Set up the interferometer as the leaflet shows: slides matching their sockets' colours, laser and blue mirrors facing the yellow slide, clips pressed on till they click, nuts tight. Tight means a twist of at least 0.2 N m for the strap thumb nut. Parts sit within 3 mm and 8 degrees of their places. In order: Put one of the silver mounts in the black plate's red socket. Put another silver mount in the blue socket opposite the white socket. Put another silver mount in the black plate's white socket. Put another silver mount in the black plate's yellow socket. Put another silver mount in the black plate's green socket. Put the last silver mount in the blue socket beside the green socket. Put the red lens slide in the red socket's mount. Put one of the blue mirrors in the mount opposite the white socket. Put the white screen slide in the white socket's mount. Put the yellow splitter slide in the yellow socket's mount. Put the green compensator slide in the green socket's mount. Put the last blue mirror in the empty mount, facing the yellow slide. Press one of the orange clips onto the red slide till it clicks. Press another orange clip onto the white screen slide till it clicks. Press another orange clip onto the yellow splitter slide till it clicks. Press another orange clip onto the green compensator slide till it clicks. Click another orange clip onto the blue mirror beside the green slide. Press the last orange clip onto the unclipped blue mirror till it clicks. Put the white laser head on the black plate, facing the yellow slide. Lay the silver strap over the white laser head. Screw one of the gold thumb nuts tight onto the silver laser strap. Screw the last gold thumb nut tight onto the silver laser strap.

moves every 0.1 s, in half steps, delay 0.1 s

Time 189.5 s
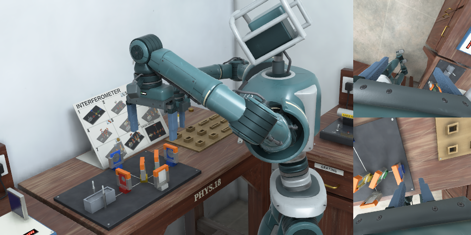C522 R487695711499600500568501574033e551649745 L475619528499600500417499556110e532599493

R592498577
R592500577
R592500577
R592502577
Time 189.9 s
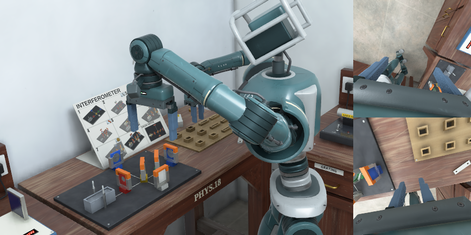C522 R508695728499600499567501574033e578634747 L475619528499600500417499556110e532599493

R592506577e597436467
R592508577e587448462
R592510577e573460461
R592516577e561468462
